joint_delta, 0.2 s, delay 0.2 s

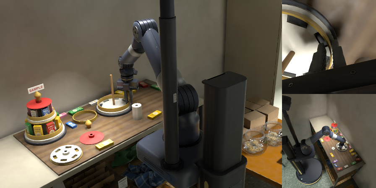R joints 9 57 69 1 55 -143, 599 -82 61, 0 1 -100, -72 -69 -1, 15. Torso joints 588. Base. Camera -880 810 890, 76 -50 -42, -57 -82 -6

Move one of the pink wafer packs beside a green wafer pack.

R517502427506540723500 B500500500
